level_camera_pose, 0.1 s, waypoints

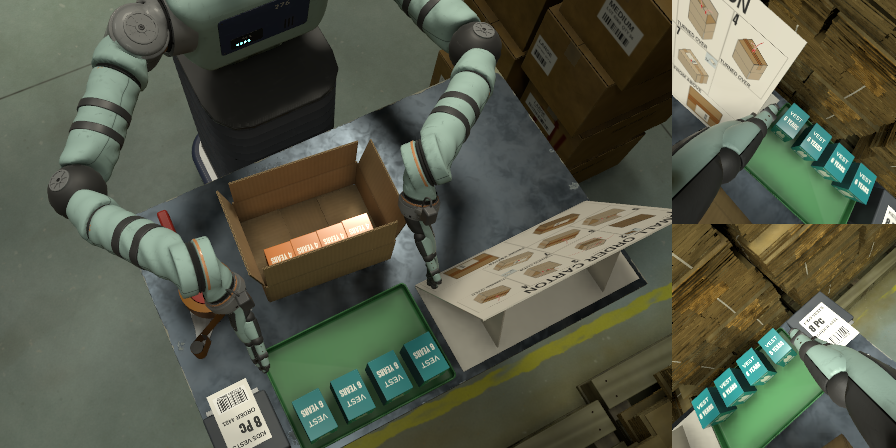R -53 1043 245, 86 49 12, -31 71 -63, 24, tips 47 87 62, 23 120 81, 4 126 89. L 120 1045 332, -61 49 -62, -69 -71 12, 24, tips 47 -87 62, 22 -120 81, 4 -129 86. Base. Camera 2092, 2 93 37, 100 -2 0
R487761311586549512469571437024t500500500i500500500m500500500 L530761333439549438431429512024t500500500i500500500m500500500 B500500500

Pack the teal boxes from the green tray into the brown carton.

R491771303588547509470568434023t501500500m500499500 L534771324440546435430431515023t499500500
